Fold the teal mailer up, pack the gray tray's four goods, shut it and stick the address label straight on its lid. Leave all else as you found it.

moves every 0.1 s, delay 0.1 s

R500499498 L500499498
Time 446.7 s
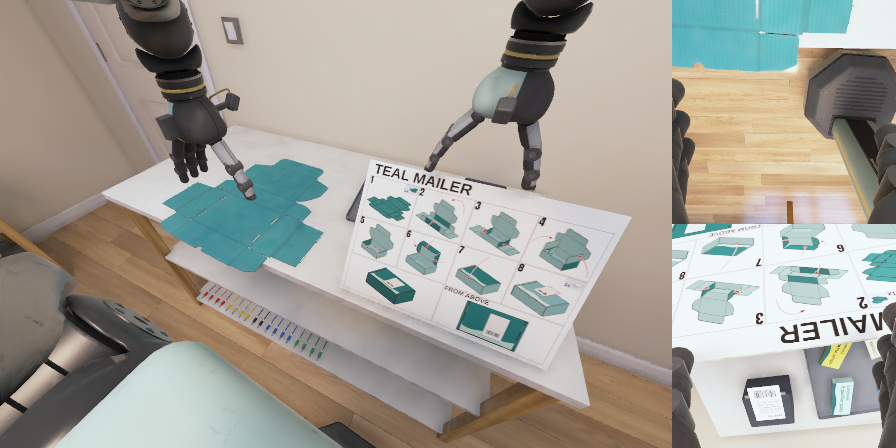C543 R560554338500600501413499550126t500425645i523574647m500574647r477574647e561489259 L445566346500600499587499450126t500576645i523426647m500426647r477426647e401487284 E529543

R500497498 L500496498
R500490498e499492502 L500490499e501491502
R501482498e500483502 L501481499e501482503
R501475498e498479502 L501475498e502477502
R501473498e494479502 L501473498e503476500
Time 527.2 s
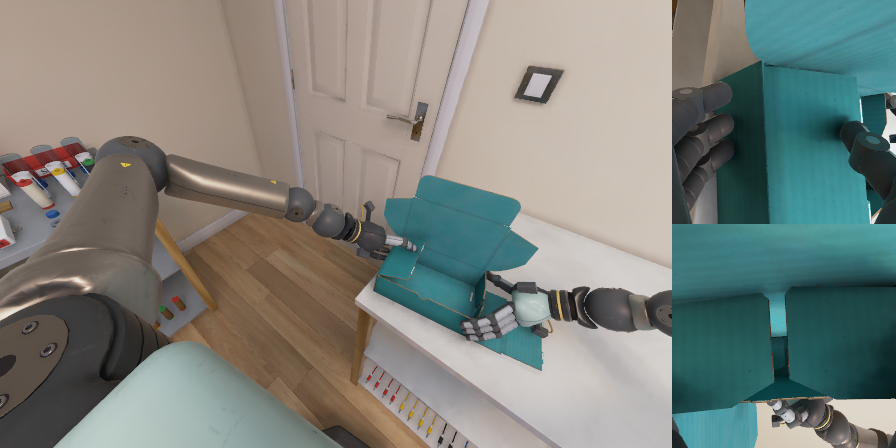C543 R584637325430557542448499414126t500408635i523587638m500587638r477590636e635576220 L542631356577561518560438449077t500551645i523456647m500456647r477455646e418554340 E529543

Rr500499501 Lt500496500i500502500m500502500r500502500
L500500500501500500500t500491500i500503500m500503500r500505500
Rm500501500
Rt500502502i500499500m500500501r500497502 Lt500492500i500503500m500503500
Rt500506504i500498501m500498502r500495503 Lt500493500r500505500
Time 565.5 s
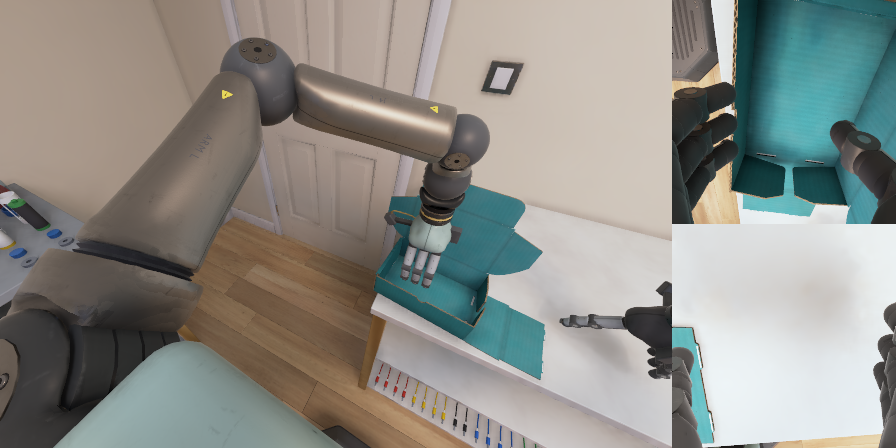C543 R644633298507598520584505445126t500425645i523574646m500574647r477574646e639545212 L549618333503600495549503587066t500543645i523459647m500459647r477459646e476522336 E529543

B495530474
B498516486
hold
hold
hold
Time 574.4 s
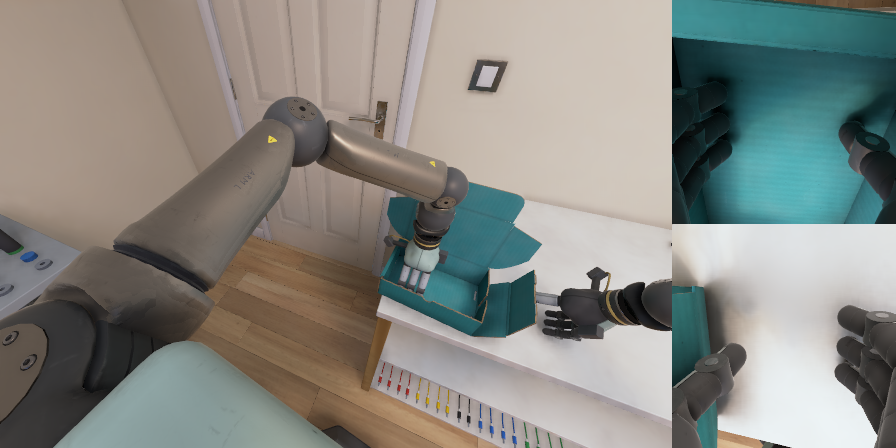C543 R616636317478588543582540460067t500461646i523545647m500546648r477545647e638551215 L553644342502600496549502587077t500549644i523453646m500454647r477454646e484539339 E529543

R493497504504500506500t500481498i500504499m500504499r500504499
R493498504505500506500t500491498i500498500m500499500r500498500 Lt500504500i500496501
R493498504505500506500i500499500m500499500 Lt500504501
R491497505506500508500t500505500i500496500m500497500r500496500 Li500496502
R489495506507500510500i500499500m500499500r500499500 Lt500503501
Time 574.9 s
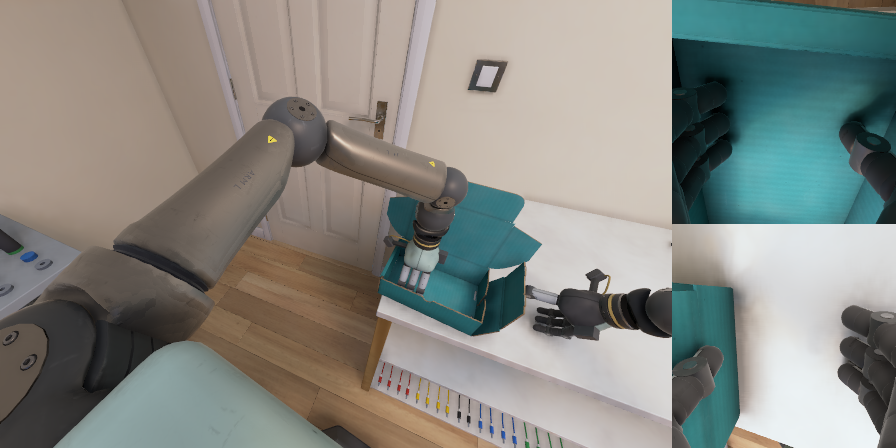C543 R612635319467580551577554465081t500448644i523546647m500547647r477546647e639554211 L553644342503600496549502587077t500549644i523454646m500454647r477454646e484539339 E529543

R488495506508500512500t500512501i500496500m500497500r500497500
R487495507509499513500t500518500i500492500m500493500r500493500
R490496506507499510500t500523497i500488499m500488499r500488499
R495498503504500505500t500521496i500486499m500486499r500486499 Lt500503501
Rt500490501i500502500m500501500r500501500
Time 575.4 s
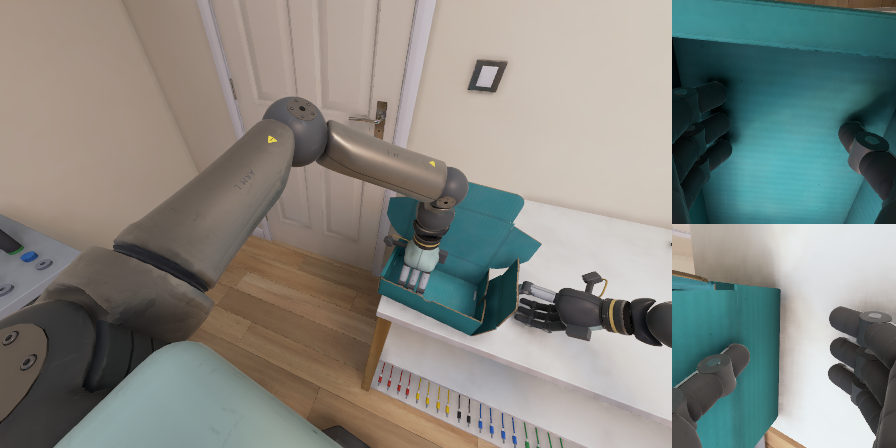C543 R607632322454566560566570473045t500473643i523535646m500536646r477535646e639559207 L553644342502600496549502587077t500549645i523453646m500454647r477454646e484539339 E529543

Rt500481502 Lt500502500i500497501
Rt500475502 Lt500502500
Rt500481500m500503500
Rt500486500
Rt500492500
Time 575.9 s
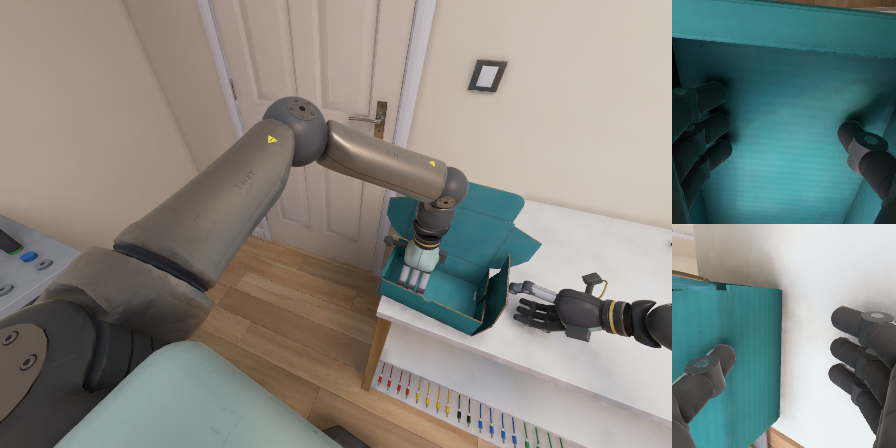C543 R607632322454566560566570473071t500452645i523541647m500541647r477540647e639559207 L553644342502600496549502587077t500548645i523453646m500454647r477454646e484539339 E529543

hold
Rt500499500
R497498501i500499500m500498500r500499500
R490490505502502503500t500505500
R481482509504503506500t500506500i500497500m500497500r500497500 Li500498502
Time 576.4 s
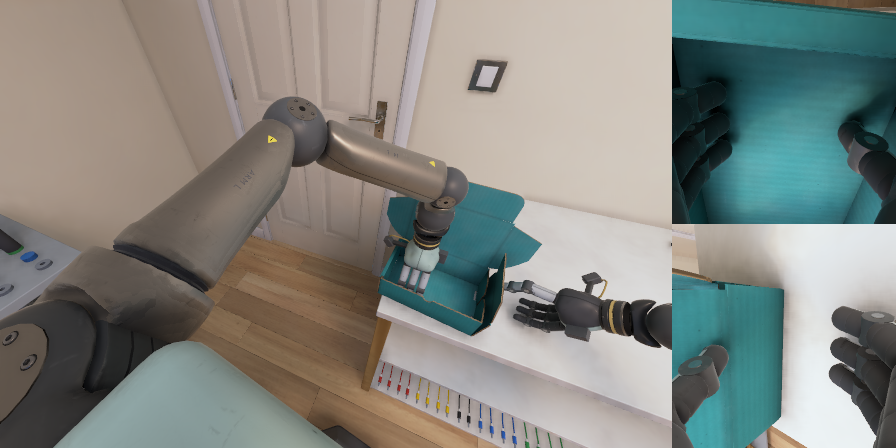C543 R606630323453564561564572474071t500451645i523540647m500540647r477540647e639559206 L553644342502600496549502587077t500548645i523453646m500454647r477454646e484539339 E529543

R477480512506504504500r500498500 Lt500501501
R475482513508504501500t500505500i500499500m500501500r500499500
R475491513508504498500i500499500m500499500r500499500 Lt500501500
R477499513507505495500t500499500i500504500m500504500r500503500 Li500498501
R483505509504505494500r500504500
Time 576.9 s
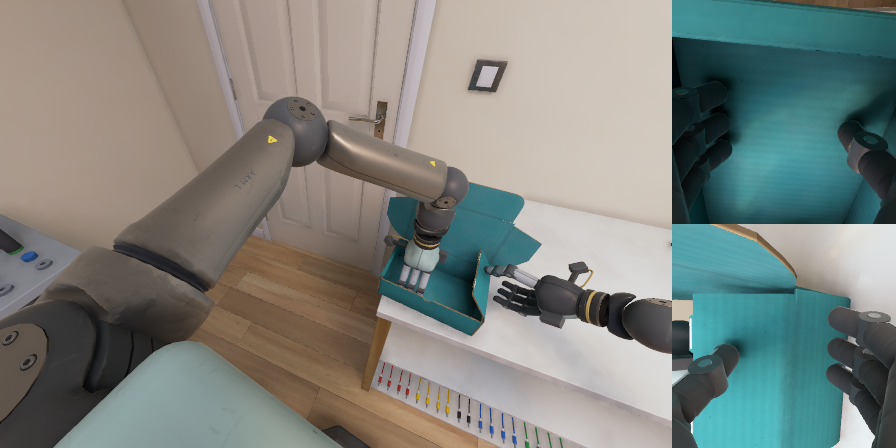C543 R594624330458555572562575478062t500459645i523539647m500539647r477539647e639562207 L553644342502600496549503587077t500548645i523453647m500454647r477454646e484539339 E529543

R489507505502504494500t500498500i500502500m500502500r500502500
R491509504500503493500t500495500i500504500m500504500r500504500e499501510
R491511505500504491500t500495500e499499513
R491512505500504487500t500495500r500503500
R491513505499504485500t500496500 Li500499501
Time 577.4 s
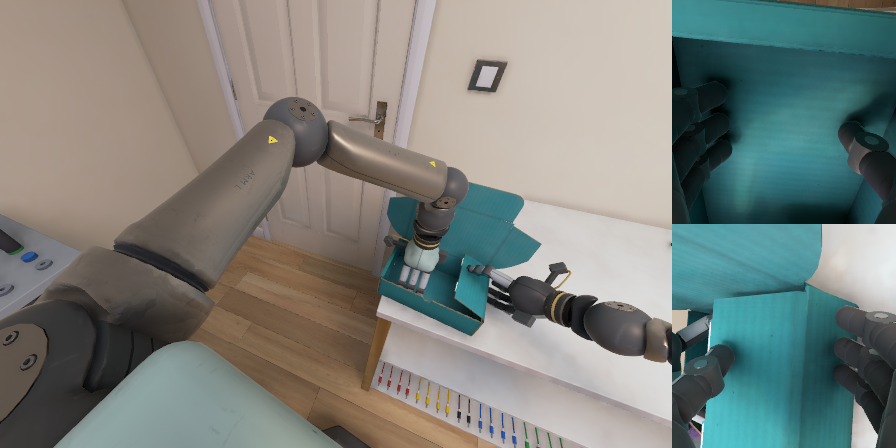C543 R590629332473559576572565474072t500454645i523544647m500544647r477545646e638562212 L553644342502600496549503587077t500548645i523453647m500454647r477454646e484539339 E529543

R494508504499502490500 Lt500500501
R497504502
R498502501
Rt500500501
R498502501499501499500t500504501i500498500m500498500
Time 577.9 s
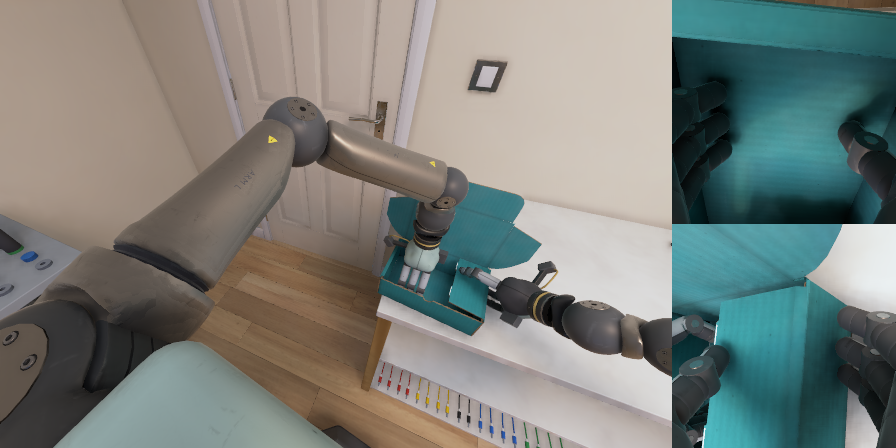C543 R589631333480562576576558472075t500451645i523544647m500544647r477547646e638562215 L553644342502600496549502587077t500548645i523453647m500454647r477454646e484539339 E529543

R497506503498502493500t500507500i500497500m500497500r500496500
R496509505496504487500
R496509504494505485500
R497507503494505487500t500505500i500497500m500497500r500494501
R498506502493505488500t500504500i500496500m500496500r500493501
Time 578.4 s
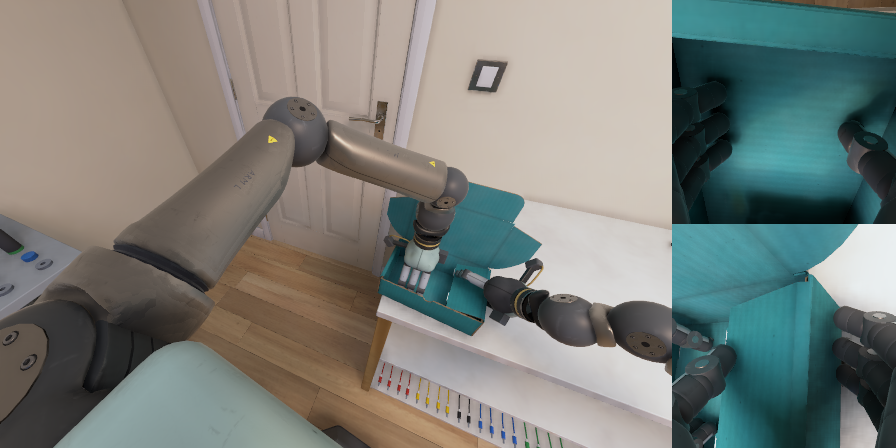C543 R588634334498570572584540463067t500457645i523541647m500542647r477545646e636561226 L553644342503600496549502587077t500548645i523453647m500454647r477454646e484539339 E529543

R498506502493505489500t500504500i500496500r500493500 Lt500499500
R498505502492505489500t500504500i500496500m500496500r500494500
R499505501491506489500t500505500i500497500m500496500r500494500 Li500500501
R500504502491506489500t500505500i500497500m500496500r500494500
R500504502490506488500t500505500i500496500m500496500r500494500
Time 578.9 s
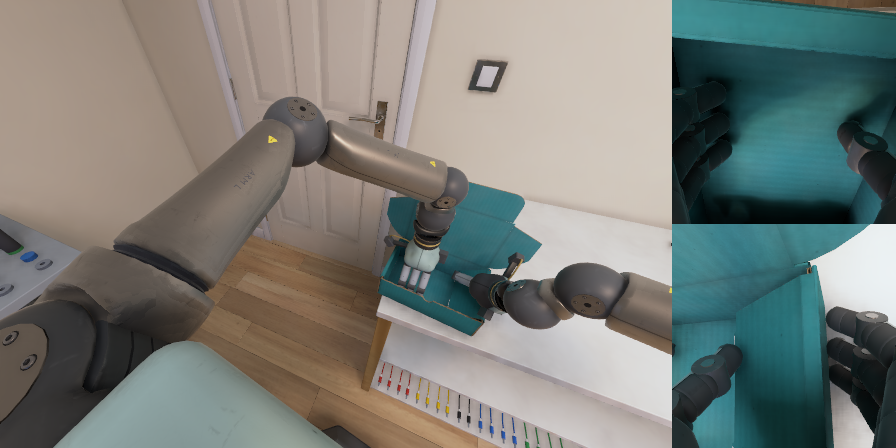C543 R588637334518578560586517452057t500462645i523536647m500537647r477539647e628557244 L553644342502600496549502587076t500548645i523453646m500454647r477454646e484539339 E529543

R501504501489506488500t500506499i500495499m500495499r500494499
R501503501489506489500t500507499i500495499m500494499r500494499e470489540
R502503500490505489500t500507499i500495499m500494499r500494499e470487536 Li500501501
R503502501491505490500t500507500i500495500m500494500r500494500e469484532
R504502501493504492500t500508499i500494500m500494500r500495500e475486523 Le499504501
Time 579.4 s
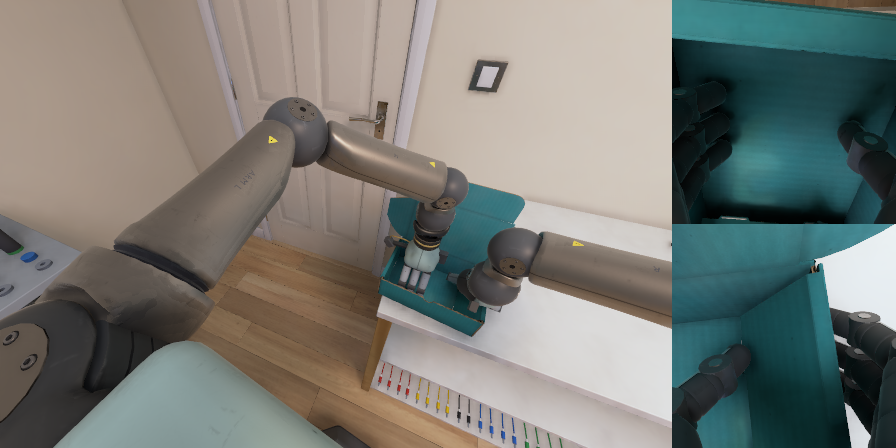C543 R589639334538582543582492443044t500469644i523530646m500531646r477531646e614550263 L553644342503600496549502587076t500548645i523453646m500454647r477454646e484539338 E529543

R504501501495503494500t500508499i500494500m500494500r500495500e482490515
R505501502497501495500t500509498i500494499m500494499r500495499e487491510
R505501501497501496500t500509498i500494499m500494499r500495499e488492509
R504500501t500509498i500494499m500494499r500495499e492493506 Li500501502
R502501499t500508499i500494500r500495500e496495503
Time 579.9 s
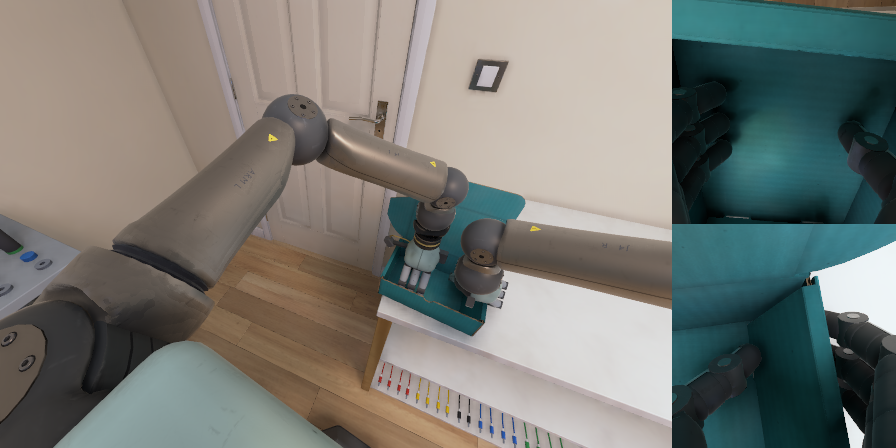C543 R591639334546581537579482442029t500476643i523523645m500523646r477524645e607545269 L553644342503600496549502587077t500548645i523453646m500454647r477454646e484538338 E529543

R502500498t500509498i500494499m500495499r500495499e498494501 Li500502502
Rt500509498i500494499m500494499r500495500e497492501
R502499498t500510498i500493499m500494499r500495500
R502499498t500511497m500494499e499495500
R502499498t500512496i500493498m500494499r500495499e498496501
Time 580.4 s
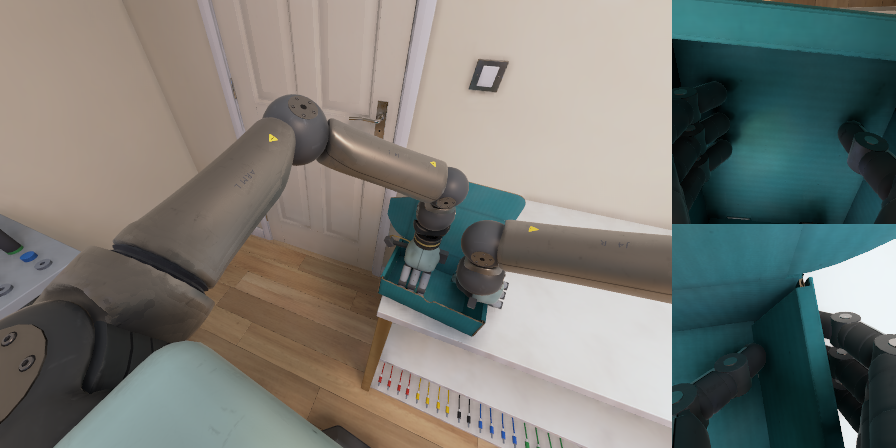C543 R592639334546581537579482442022t500479644i523519646m500519645r477519645e606541269 L553644341503600496549503587077t500548645i523453647m500454647r477454646e484538338 E529543

R502499498t500514496i500492498m500493499r500495499e500499500
R502500498501498501500t500515495i500492498e506499495
R503499498503497502500t500517494i500492498m500493498r500495498
R503499497503497503500t500518493i500491497m500492497r500494498
R502499498503497503500t500519493i500491497
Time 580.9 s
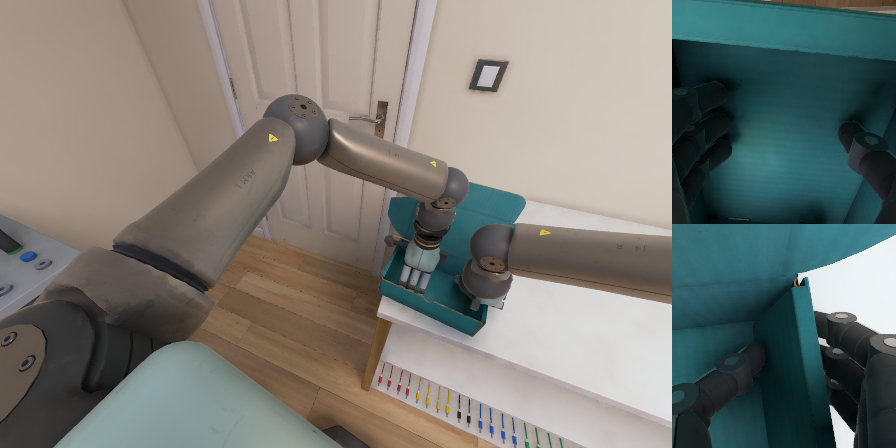C543 R592639333542581541582486444020t500479644i523517646m500517645r477516645e609540266 L553644341503600496549503587077t500548645i523453647m500454647r477454646e484538338 E529543

R502499498502498502500t500520493 Li500502501
Rt500520492i500491497m500492498r500494498 Lt500498501
Ri500490497m500492498
Rm500492498r500494499 Li500503501
Rt500517493i500490497m500492498r500493499
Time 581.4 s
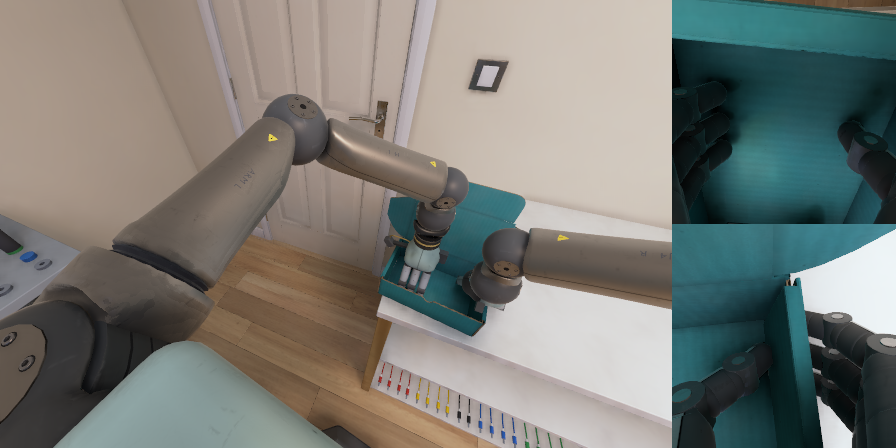C543 R593639333540581543583489445011t500485643i523514645m500514645r477513644e611540264 L553644341503600496549502587077t500548645i523453646m500454647r477454646e484538338 E529543

Rm500492498
Ri500491497r500494498
R498499500t500512495m500493498
Rt500510496i500492498m500493498
R498499500501499500500t500509496r500495498
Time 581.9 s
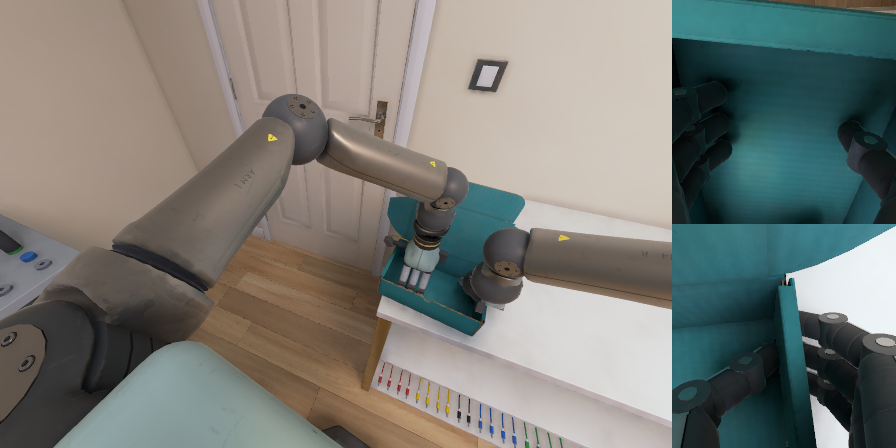C543 R593639333540581543583488445005t500489642i523512645m500512645r477511644e611540264 L553644342503600496549502587077t500548645i523453646m500454647r477454646e484538338 E529543

R498500500504498500500t500511495i500491497m500492497r500493498
R498502500508498499500 Lt500498500
R498504500510498499500t500513494i500489496m500490497r500492498
R498506501509497499500 Li500504502
R498509501508497499500i500488496
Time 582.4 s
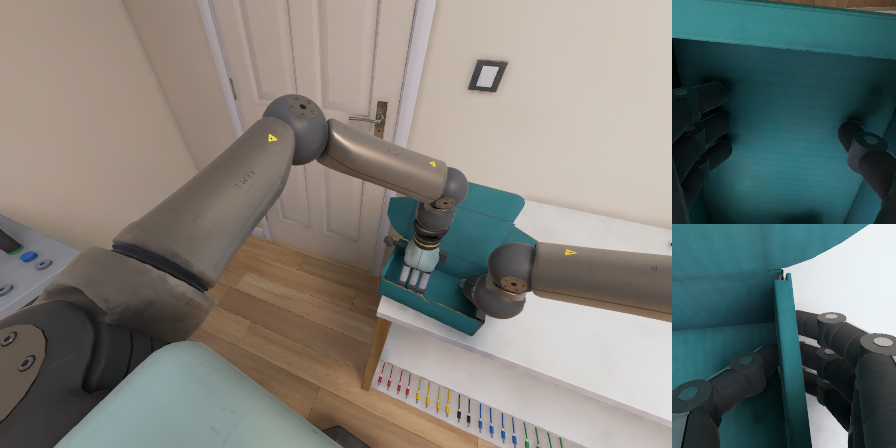C543 R593639333540574554584494447004t500490642i523512646m500511645r477511645e614542262 L553644342503600496549502587077t500548645i523454646m500454647r477454646e484539339 E529543

R499512501506498500500t500512495r500491497
R499515501505498500500t500514493i500490496m500491497r500492498
R499518501506498499500
Lt500496500i500502501
hold
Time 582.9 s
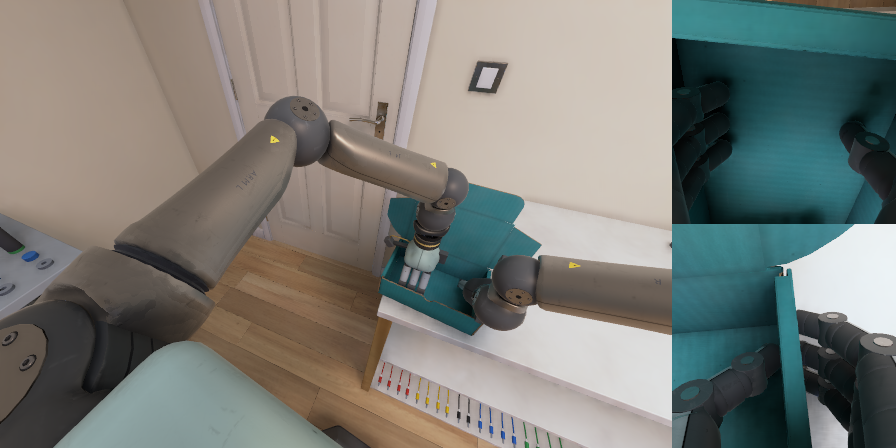C543 R594640334540571558584496447004t500491642i523513646m500512646r477512645e616544261 L554644342502600495549503587078t500549645i523455647m500454647r477454646e486539339 E529543

R499518500 Li500501501
Lt500495500
Li500501501
hold
E497500
Lt500495501i500501502 E480501
E451504
Li500500502 E417506
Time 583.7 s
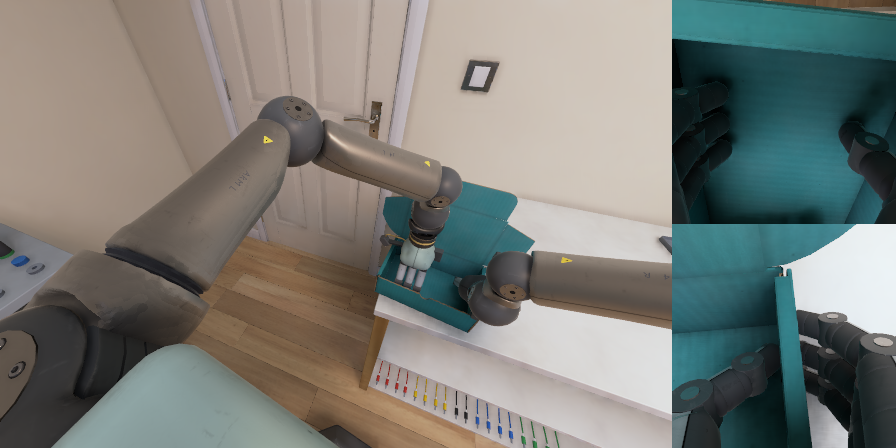C543 R586640341536571561588496453004t500491642i523513646m500512646r477512645e613544270 L545644346503600496542503591077t500549645i523454647m500454647r477454646e477539338 E525544

E388508
Lt500495500 E373509
Li500500501 E373509
E389508
Lt500495500 E419506
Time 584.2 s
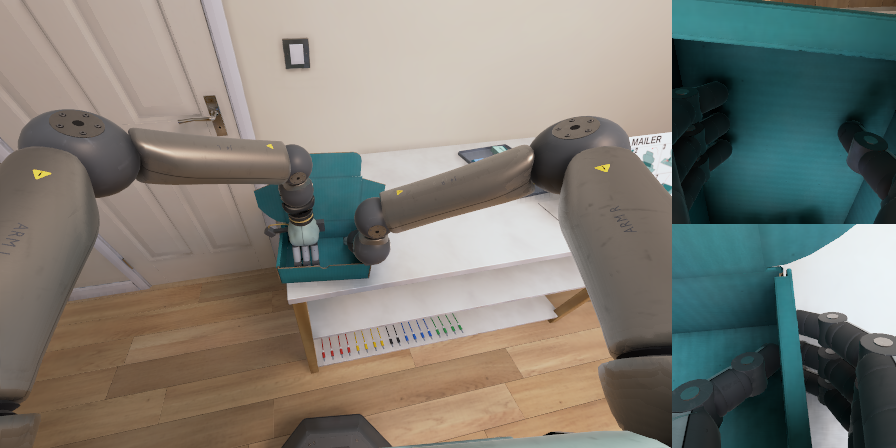C546 R502639370493571570599496514004t500491642i523513646m500512646r477512645e566543329 L466643351505600498481503598077t500548645i523454647m500454647r477454646e416538304 E489546

hold
hold
Lt500495500
hold
hold
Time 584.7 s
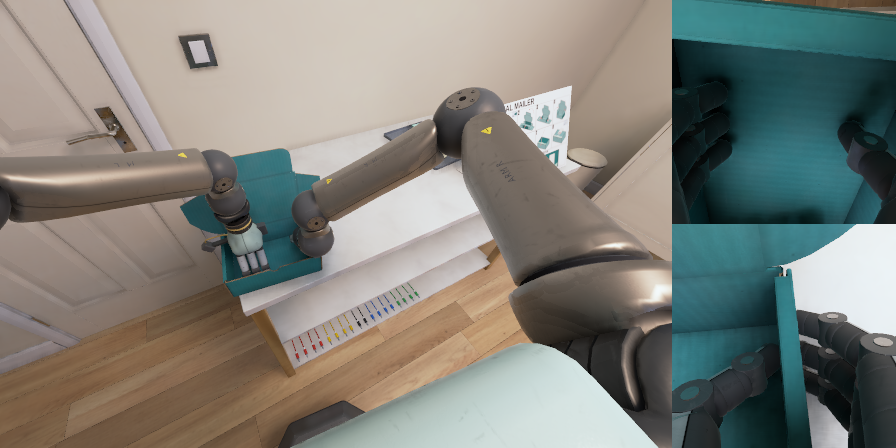C547 R479638369482571568595496530004t500491642i523513646m500512646r477512645e549542339 L447643344505600499465503594077t500548645i523454646m500454647r477454646e405538290 E480547

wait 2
R497509499502498502500 L500486498i500500501
R496501499501500500500 L500463497
R497499499502500501500 L500446499t500500501
L500443497501501500500t500502500i500501499
L496447493502504502500t500503500
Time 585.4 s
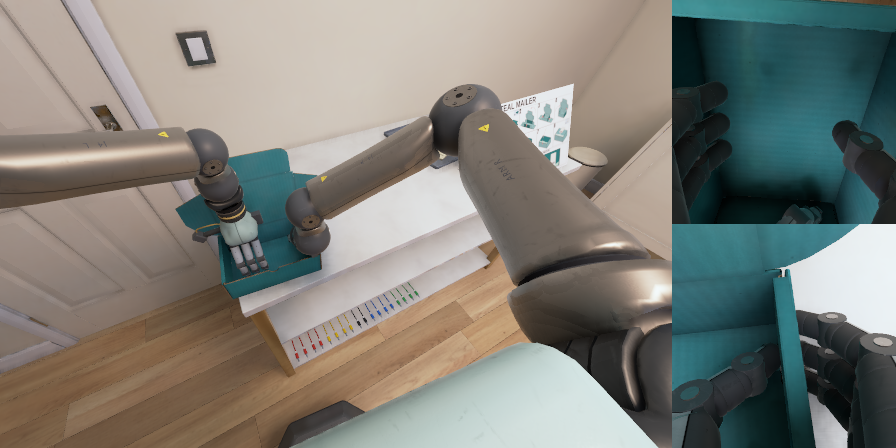C547 R478638367483572567595495529004t500491642i523512646m500512646r477512646e548541336 L447626342506600499465503594073t500545645i523454647m500454647r477454646e403526283 E480547

R503500500 L490457489504509503500t500501500m500501500r500501501
R514500512 L483473486506514505500i500501500e488475481
R526500526500499501500 L477487484507518507500t500499500i500502500r500502500
R533500532500498501500t500512494i500491497m500492497r500493497e550503499 L475493483508520508500i500501500r500501500
R535500534t500514493i500490497m500490497r500491497e551507496 L475494482508521509500t500494500i500503500m500503500r500503500
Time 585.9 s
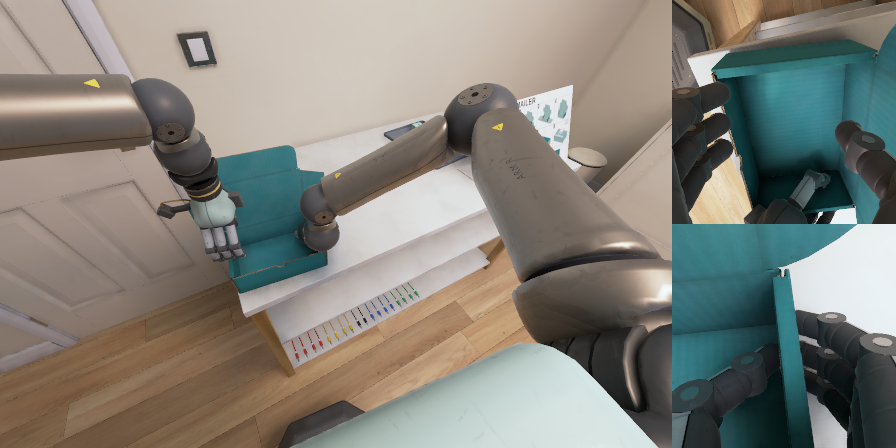C547 R486638375482572568595496530004t500490642i523512646m500512646r477512646e562541337 L438610336498600509489490599074t500546645i523456647m500454647r477456647e395513272 E480547

R534501532e546508493 L475494482508520509500t500498500i500502500r500502500
R533500532500498501500t500515492i500490496r500490496e547514491 L474494482508520508500t500496500i500503500r500503500
R533500533m500490496 L473494482508520508500t500490499i500507500m500506500r500507500
R533500533501498501500 L474494482509520508500t500498500i500502500m500503500r500502500
R533500533 L474494482509520508500t500497500i500502500r500502500
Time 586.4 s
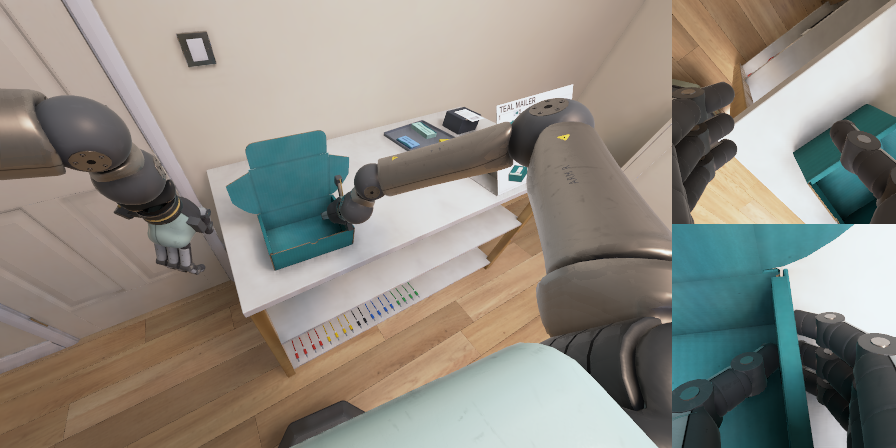C547 R504638393480572567595496532004t500490642i523512646m500512646r477512645e584545332 L424606328490595528529476593063t500539645i523461647m500459647r477460647e381509256 E480547

R533500532 L473494482508520508500t500502500m500501500
R533500533500499500500 L473494483508520508500
R533500533500498500500 L474494482508520508500t500501500i500501500m500502500r500502500
R534500533501498501500t500514493i500491496m500491496r500492497 L474494482508520508500m500502500e470527452
R533500532t500516492i500490496m500490496r500491497 L475494482508520508500t500498500i500502500e471538449
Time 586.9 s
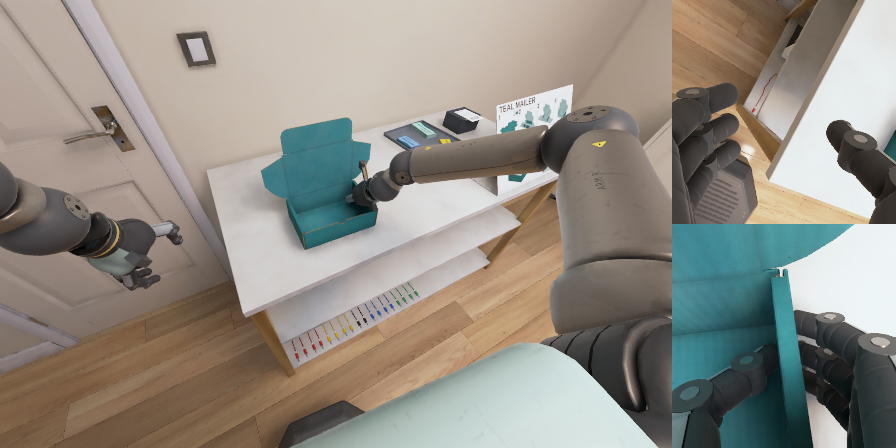C547 R523638411479572566594495535004t500490642i523511646m500512646r477512645e594546328 L409603319491588547565470570061t500540645i523461647m500461647r477461647e365517231 E480547

R533500533 L473495482508520508500i500501500
R533500532500499500500t500513494i500491497m500492497r500492497 L473494482508520508500t500494499i500503499m500503499r500503499
R533500532500498500500t500515493m500491497 L474493483509520509500t500498500i500503500m500503500r500502500
R533500532501498501500t500513494i500492497m500492497r500493497 L474494482508521509500t500495500m500503500r500503500
R533500532t500515492i500491496m500491496r500491496 L473494483508521508500t500499500m500501500r500501500
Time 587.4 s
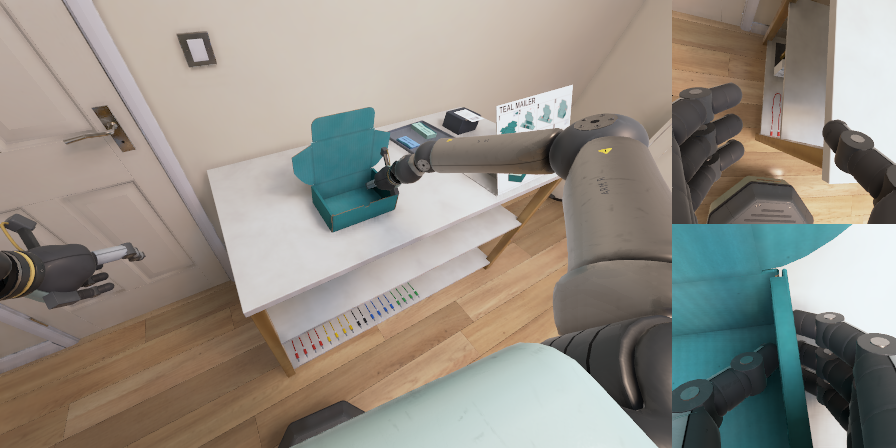C547 R541638430477572566593496537004t500490643i523511646m500512646r477512646e595549328 L395599310499578562590473535055t500536645i523464646m500464646r477464647e357542199 E480547

R534500533t500516492m500490496 L473494483508520508500t500498500m500501500r500501500
R533501534500499500500t500514493i500492497m500492497r500492497 L473494483509520508500t500494499i500504500m500504500r500504500
R533500532t500512494i500493497m500493497r500494498 L476494484508519508500t500499500i500501500m500500501r500501500
R532501530501499501500t500511495m500493498 L485497490505512505500t500496500i500502500m500502500r500503500
R529501529501499501500t500510496i500494498m500494498r500494498 L496499496t500502501r500501500
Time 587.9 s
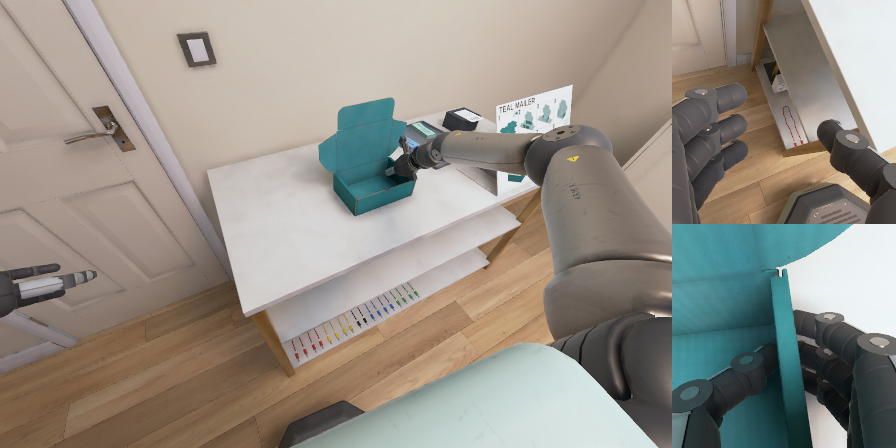C547 R559638448476572565592496539004t500490643i523511646m500512646r477512646e586556332 L381596302513569571599484498049t500533644i523467647m500466647r477467647e363561178 E480547

R521500521t500512494i500493497m500493497r500493497 Lr500501500
R510500509t500513494i500492497m500492497 Lt500503500r500499500
Rt500506498i500496499m500496499r500496499
R500499498t500499500i500501500m500501500r500500501
Rr500501500
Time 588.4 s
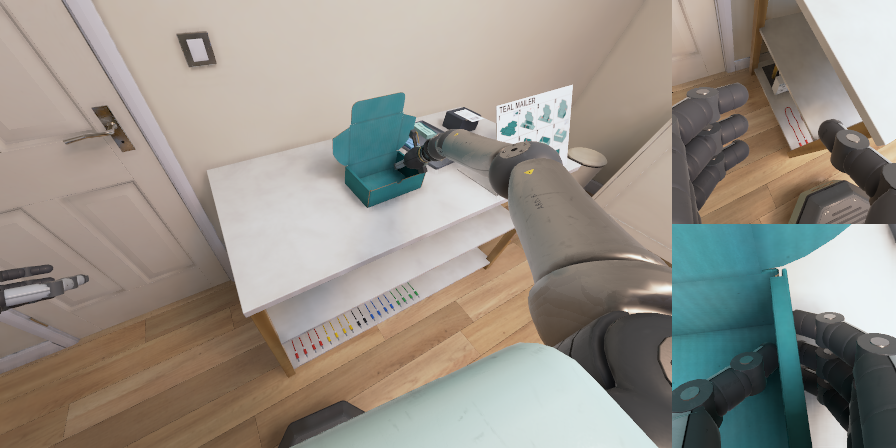C547 R566638455475571565592496540005t500489643i523512647m500512646r477512646e580561333 L381596302514569571599484496050t500535645i523467647m500467647r477467647e363561178 E480547

R500499499t500499500m500501500
Ri500501500m500501500r500501500
Rt500501500i500499500m500499500r500499500
Rt500497500i500503500m500503500r500503500
hold
R500498498t500496500
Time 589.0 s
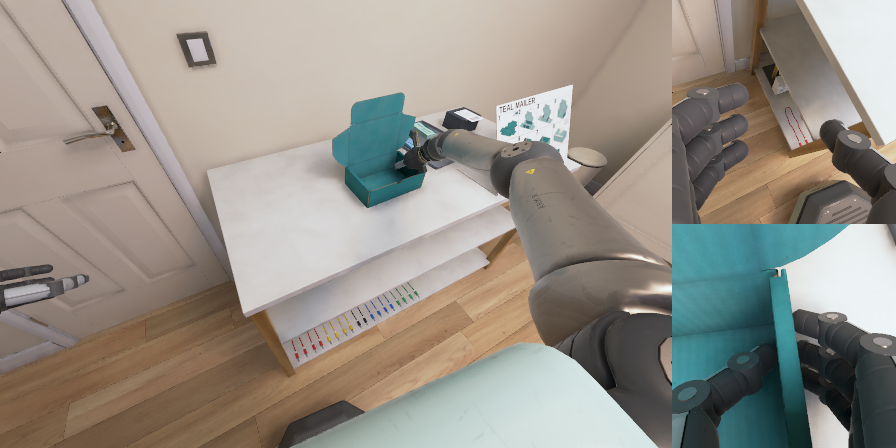C547 R566638455475571566592496539011t500486643i523514647m500515646r477515646e580561333 L381596302514569571599484496050t500535645i523467647m500467647r477467647e363561178 E480547

Ri500503500m500502500r500501500
Rt500497501m500502500r500501500
Rm500501500
R501490499t500495501i500503500m500503500r500503500
R501476499t500498501i500501500m500501500r500501501
R502465496t500495501i500504500m500504500r500504501
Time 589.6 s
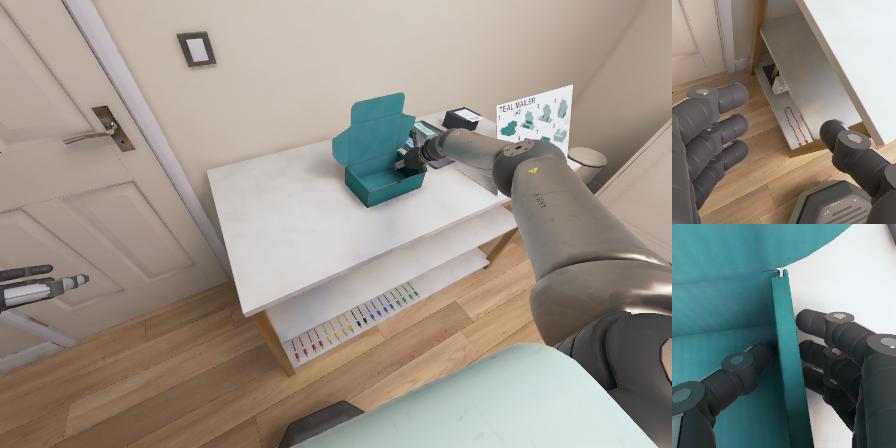C547 R566635454475571566592496539019t500482644i523518647m500518646r477518646e582557333 L381596302514569571599484496050t500535645i523467647m500467647r477467647e363561177 E480547

R505462491t500498500i500501500m500501500r500501500
R507462487t500495500i500504500m500504500r500504500
R508462485t500495500i500504500m500504500r500504500
R506472487r500504500
R502488493
